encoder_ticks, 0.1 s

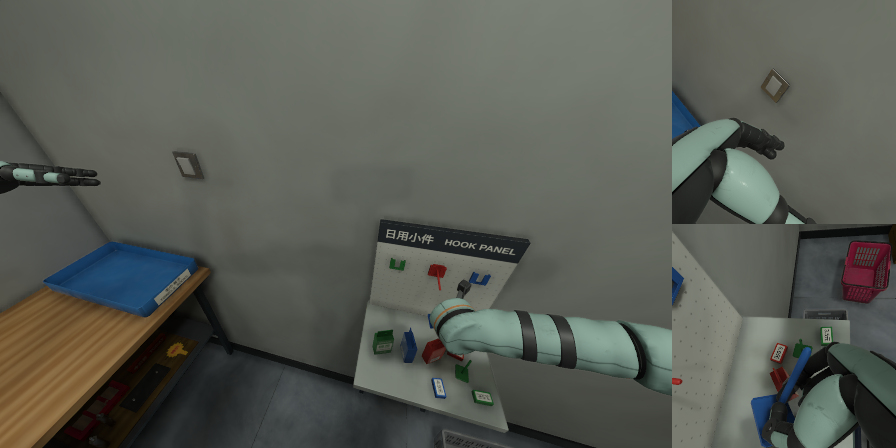R joints 70 48 -88 114 72 -98 -114, 469 -141 226, 72 35 -60, -15 -76 -63, 0, tips 15 31 90, 16 45 91, 6 37 54. L joints -49 69 88 122 128 -73 114, 279 466 624, 67 -70 -26, -63 -72 30, 81, tips 13 10 103, 18 -89 104, 3 -89 105. Torso joints 400. Base. Camera 82 25 751, 80 21 -57, 26 -97 0
2844,2596,1049,3350,2868,931,754,0,15,31,90,16,45,91,6,37,54,1490,2834,3054,3437,3502,1222,3350,81,13,10,103,18,-89,104,3,-89,105,400,0,0,2048

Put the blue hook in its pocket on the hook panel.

2808,2660,1115,3356,2860,1006,803,0,15,34,88,17,42,90,6,37,54,1489,2836,3056,3436,3503,1221,3351,81,13,10,103,18,-89,104,3,-89,105,400,0,0,2048
